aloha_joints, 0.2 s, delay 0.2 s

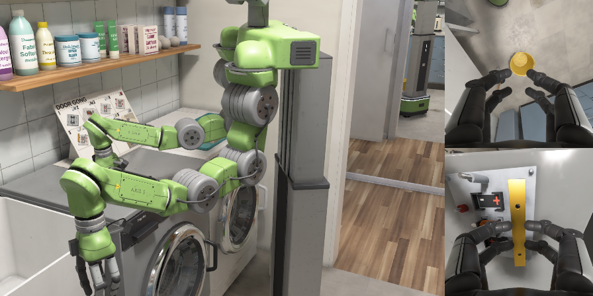R joints -11 -4 71 39 109 150 66, 510 -150 882, -10 -17 -98, 49 85 -19, 16, tips 18 -16 130, 18 16 131, -18 16 130, -18 -16 130. L joints 38 10 60 49 70 -165 -22, 450 514 949, -5 6 -100, -55 83 8, 24, tips 18 20 147, 18 -20 147, -18 -20 146, -18 20 146. Torso joints 692. Base. Camera 270 1365 1573, -9 -94 -34, -100 10 0
[0.668, 0.168, 1.042, 0.862, 1.227, -2.882, -0.379, 0.19, 0.018, 0.020, 0.147, 0.018, -0.020, 0.147, -0.018, -0.020, 0.146, -0.018, 0.020, 0.146, -0.192, -0.066, 1.241, 0.683, 1.906, 2.615, 1.150, 0.13, 0.018, -0.016, 0.130, 0.018, 0.016, 0.131, -0.018, 0.016, 0.130, -0.018, -0.016, 0.130, 0.692, 0.000, 0.000, 0.000]

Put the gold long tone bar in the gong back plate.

[0.668, 0.167, 1.043, 0.862, 1.227, -2.882, -0.379, 0.18, 0.018, 0.020, 0.147, 0.018, -0.020, 0.147, -0.018, -0.020, 0.147, -0.018, 0.020, 0.147, -0.191, -0.062, 1.197, 0.711, 1.930, 2.586, 1.174, 0.01, 0.018, -0.012, 0.128, 0.018, 0.007, 0.126, -0.018, 0.007, 0.126, -0.018, -0.005, 0.124, 0.692, 0.000, 0.000, 0.000]
